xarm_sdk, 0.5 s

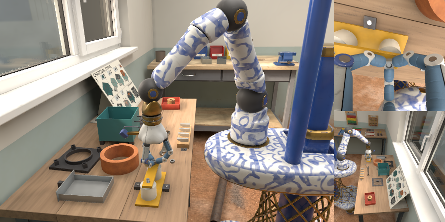R 399 226 64, 0 0 -100, -32 -95 0, 12, tips 0 -15 131, 12 7 131, -12 6 131. Base. Camera 251 930 523, 13 -92 -36, -99 -13 -2
arm.set_servo_cartesian([398.7, 226.2, 63.9, -180.0, -0.1, -18.7])
arm.set_gripper_position(73)
arm.move_thumb(0.0, -15.1, 131.1)
arm.move_index(12.3, 6.7, 131.1)
arm.move_middle(-11.8, 6.1, 131.3)
base.move(0.0, 0.0, 0.0)

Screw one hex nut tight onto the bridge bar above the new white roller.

arm.set_servo_cartesian([399.3, 226.6, 63.2, -180.0, -0.1, -18.2])
arm.set_gripper_position(94)
arm.move_thumb(0.0, -16.6, 131.2)
arm.move_index(13.3, 7.3, 131.2)
arm.move_middle(-13.1, 6.3, 131.4)
base.move(0.0, 0.2, 0.0)
